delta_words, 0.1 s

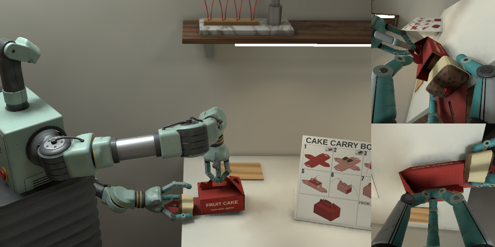R 116 977 1378, 12 99 0, -82 10 56, 0, tips 0 -7 146, 6 1 145, -9 5 147. L -1 1047 1345, 99 9 12, 6 50 -87, 97, tips 0 60 147, 47 -27 147, -48 -28 147. Base. Camera 1102, 0 48 88, 100 0 0

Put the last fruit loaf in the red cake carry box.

R up 1 open 12t500516491i481491486m523486483 L left 1 down 1 tipaway 0 open 9t500500500i506497499m494497499 B500500500
